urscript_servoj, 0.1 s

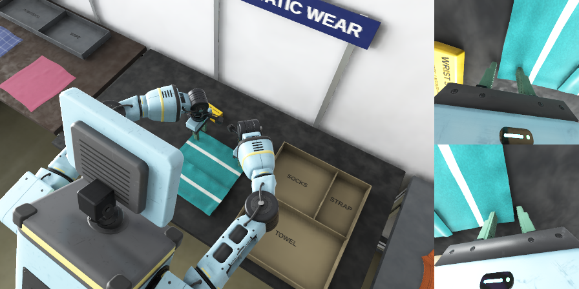R joints 126 14 -101 58 98 -83 -46, 652 -121 15, 0 -1 -100, 100 -2 0, 43. L joints 129 9 -108 52 -75 80 -50, 660 97 15, 0 -1 -100, -100 1 0, 42. Torso joints 313. Base. Camera 50 -384 1184, 44 29 -85, 55 -83 0
servoj([2.1983, 0.2503, -1.7589, 1.0110, 1.7032, -1.4547, -0.7979]) # right
rq_move(155) # right
servoj([2.2451, 0.1584, -1.8838, 0.9129, -1.3077, 1.3916, -0.8645]) # left
rq_move(158) # left
set_torso([0.313])
set_base([0.000, 0.000, 0.0000])

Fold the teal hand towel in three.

servoj([2.1966, 0.2600, -1.7613, 1.0341, 1.6967, -1.4471, -0.7843]) # right
rq_move(170) # right
servoj([2.2434, 0.1642, -1.8861, 0.9272, -1.3111, 1.3851, -0.8566]) # left
rq_move(172) # left
